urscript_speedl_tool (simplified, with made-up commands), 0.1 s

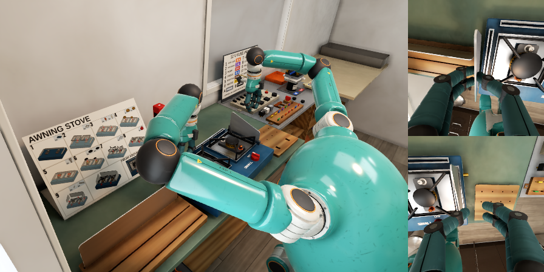R 243 541 1073, 10 99 8, 59 -12 80, 22, tips 0 -20 146, 12 19 146, -12 19 147. L -42 569 699, -7 99 -9, 59 12 80, 0, tips 0 7 144, 12 -6 146, -12 -6 146. Base. Camera 752, 3 55 83, 100 -5 0

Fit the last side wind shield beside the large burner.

right: speedl(in_tool([0.000, 0.000, 0.000, 0.00, 0.00, 0.00]), a=5)
right: rq_move(209)
right: set_thumb([0.000, 0.000, 0.000])
right: set_index([0.000, 0.000, 0.000])
right: set_middle([0.000, 0.000, 0.000])
left: speedl(in_tool([0.038, 0.059, -0.012, 0.00, 0.44, 0.03]), a=5)
left: rq_move(255)
left: set_thumb([0.000, 0.000, 0.000])
left: set_index([0.000, 0.000, 0.000])
left: set_middle([0.000, 0.000, 0.000])
set_base([0.000, 0.000, 0.00])
